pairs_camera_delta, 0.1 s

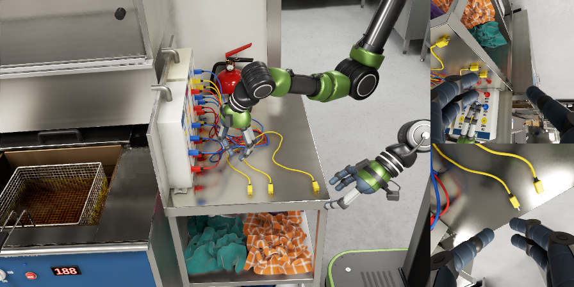R 63 27 1198, 7 89 45, 87 16 -46, 19, tips 0 -19 145, 12 18 147, -12 18 147. L 291 124 1022, -55 44 71, -43 57 -70, 60, tips 0 39 145, 12 -38 147, -12 -38 147. Base. Camera 878, -9 -80 -60

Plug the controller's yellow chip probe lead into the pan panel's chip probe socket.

R: position x=+30 y=+35 z=+8 rotation rx=-0.8 ry=-17.0 rz=-10.6 grip=+1 thumb thumb_x=+0 thumb_y=+0 thumb_z=+0 index index_x=+0 index_y=+0 index_z=+0 middle middle_x=+0 middle_y=+1 middle_z=+0 | L: position x=+0 y=+0 z=+0 rotation rx=-0.1 ry=-0.1 rz=+0.1 grip=+1 thumb thumb_x=+0 thumb_y=+1 thumb_z=+0 index index_x=+0 index_y=+0 index_z=+0 middle middle_x=+0 middle_y=-1 middle_z=+0
